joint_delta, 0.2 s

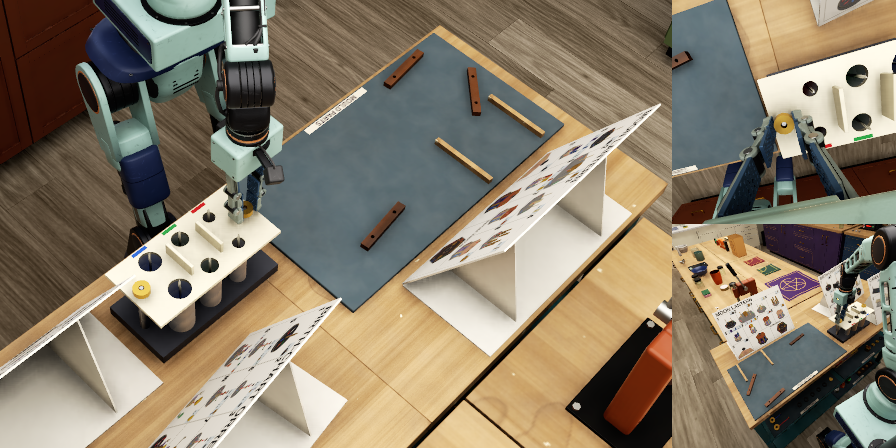R joints 7 25 -18 105 10 52 -38, 470 -175 143, 0 0 -100, 14 -99 0, 26. Torso joints 406. Base. Camera 1296 -801 1539, -41 42 -81, 62 78 9

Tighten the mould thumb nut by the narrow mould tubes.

R457507445500531504740492 B500500500
